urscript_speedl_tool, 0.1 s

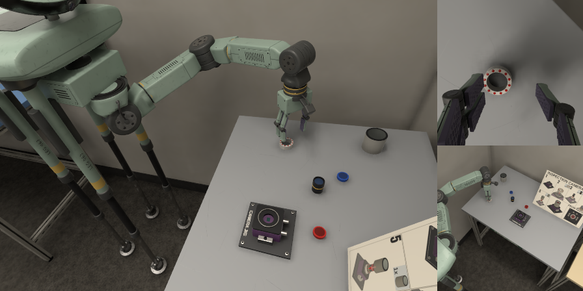R 159 566 635, 0 100 0, 94 0 33, 67. Base. Camera 624, -10 68 72, 99 14 0

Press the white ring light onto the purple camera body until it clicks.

speedl(in_tool([0.001, -0.050, 0.029, 0.00, 0.00, 0.00]), a=5)
rq_move(113)
set_base([0.000, 0.000, 0.00])
